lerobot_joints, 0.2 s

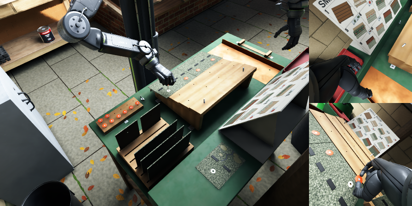R joints 44 64 -106 120 -24 -50 97, 373 -215 933, 19 0 -98, 94 27 19, 9, tips 15 24 90, 15 53 92, 5 38 55, -9 35 49, -18 34 44. L joints 55 33 -46 56 62 -74 -8, 616 279 1037, -34 0 -94, -88 34 32, 60, tips 12 -3 105, 18 -75 105, 3 -76 105, -10 -76 102, -23 -76 91. Torso joints 926. Base. Camera 892 -677 1625, -53 38 -76, 65 75 -8
{"right_j1.pos": 44.3, "right_j2.pos": 64.3, "right_j3.pos": -105.6, "right_j4.pos": 120.3, "right_j5.pos": -23.6, "right_j6.pos": -49.7, "right_j7.pos": 97.1, "right_grip.pos": 11, "right_thumb_x.pos": 14.9, "right_thumb_y.pos": 24.2, "right_thumb_z.pos": 90.3, "right_index_x.pos": 15.1, "right_index_y.pos": 53.1, "right_index_z.pos": 92.3, "right_middle_x.pos": 5.5, "right_middle_y.pos": 37.5, "right_middle_z.pos": 54.9, "right_ring_x.pos": -8.7, "right_ring_y.pos": 34.5, "right_ring_z.pos": 49.2, "right_little_x.pos": -18.1, "right_little_y.pos": 34.1, "right_little_z.pos": 44.3, "left_j1.pos": 54.5, "left_j2.pos": 32.9, "left_j3.pos": -45.7, "left_j4.pos": 56.4, "left_j5.pos": 62.3, "left_j6.pos": -73.6, "left_j7.pos": -7.6, "left_grip.pos": 75, "left_thumb_x.pos": 12.4, "left_thumb_y.pos": -2.8, "left_thumb_z.pos": 104.8, "left_index_x.pos": 17.7, "left_index_y.pos": -75.3, "left_index_z.pos": 105.3, "left_middle_x.pos": 3.5, "left_middle_y.pos": -75.7, "left_middle_z.pos": 105.1, "left_ring_x.pos": -10.4, "left_ring_y.pos": -76.4, "left_ring_z.pos": 102.1, "left_little_x.pos": -22.8, "left_little_y.pos": -76.5, "left_little_z.pos": 91.2, "t1.pos": 925.9, "forward.pos": 0.0, "left.pos": 0.0, "turn_left.pos": 0.0}

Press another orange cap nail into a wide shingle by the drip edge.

{"right_j1.pos": 43.9, "right_j2.pos": 65.0, "right_j3.pos": -105.2, "right_j4.pos": 119.6, "right_j5.pos": -25.0, "right_j6.pos": -46.9, "right_j7.pos": 99.1, "right_grip.pos": 0, "right_thumb_x.pos": 15.0, "right_thumb_y.pos": 27.3, "right_thumb_z.pos": 88.5, "right_index_x.pos": 15.8, "right_index_y.pos": 48.6, "right_index_z.pos": 90.3, "right_middle_x.pos": 5.5, "right_middle_y.pos": 37.5, "right_middle_z.pos": 54.8, "right_ring_x.pos": -8.9, "right_ring_y.pos": 34.7, "right_ring_z.pos": 49.1, "right_little_x.pos": -17.7, "right_little_y.pos": 34.1, "right_little_z.pos": 44.1, "left_j1.pos": 54.5, "left_j2.pos": 32.9, "left_j3.pos": -45.7, "left_j4.pos": 56.4, "left_j5.pos": 62.3, "left_j6.pos": -73.6, "left_j7.pos": -7.6, "left_grip.pos": 74, "left_thumb_x.pos": 12.6, "left_thumb_y.pos": -3.5, "left_thumb_z.pos": 104.7, "left_index_x.pos": 17.7, "left_index_y.pos": -75.5, "left_index_z.pos": 105.3, "left_middle_x.pos": 3.5, "left_middle_y.pos": -75.8, "left_middle_z.pos": 105.2, "left_ring_x.pos": -10.4, "left_ring_y.pos": -76.2, "left_ring_z.pos": 102.1, "left_little_x.pos": -23.1, "left_little_y.pos": -77.9, "left_little_z.pos": 91.3, "t1.pos": 925.9, "forward.pos": 0.0, "left.pos": -0.1, "turn_left.pos": 0.0}
